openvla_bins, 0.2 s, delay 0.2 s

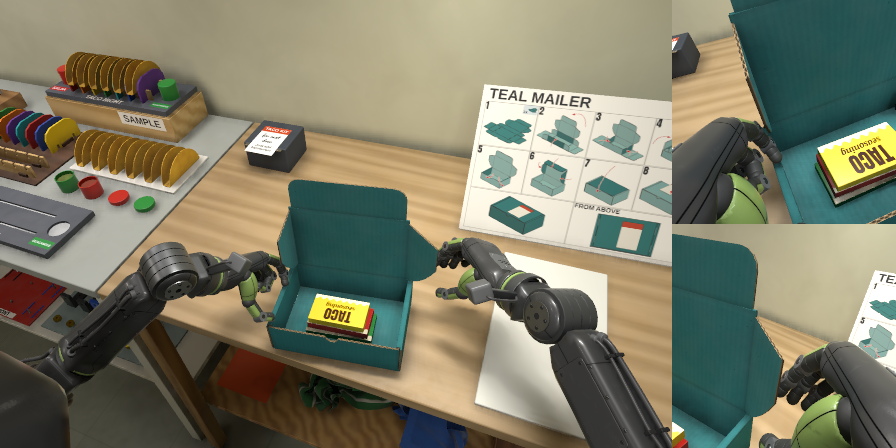R 173 85 772, -46 37 81, 4 -90 43, 36, tips 15 22 124, 21 72 125, 4 73 125, -13 73 122, -27 75 109. L -102 132 825, 47 72 52, -26 67 -69, 40, tips 16 -9 117, 16 -85 118, 6 -44 74, -10 -40 66, -21 -39 60. Base. Camera 1580, -7 -72 -69

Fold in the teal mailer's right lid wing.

128 128 129 128 128 128 96 128 128 128 128 128 128 128 128 128 128 128 128 128 128 128 128 128 128 128 128 128 110 128 128 128 128 128 128 128 128 128 128 128 128 128 128 128 128 128 128
